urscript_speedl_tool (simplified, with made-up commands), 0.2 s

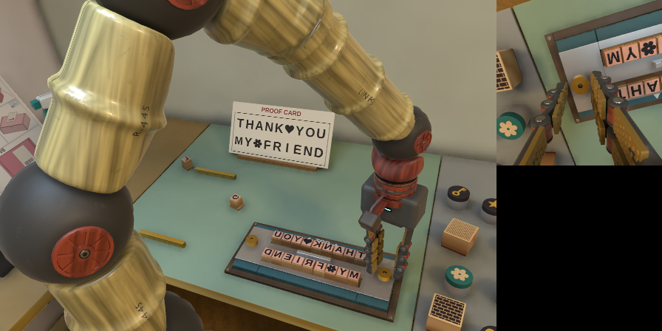R 182 613 527, 0 100 0, -78 0 62, 30. Base. Camera 675, -7 57 82, 99 11 0

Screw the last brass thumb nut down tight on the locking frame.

speedl(in_tool([0.000, 0.002, -0.001, -0.01, 0.00, -2.20]), a=5)
rq_move(197)
set_base([0.000, 0.000, 0.00])
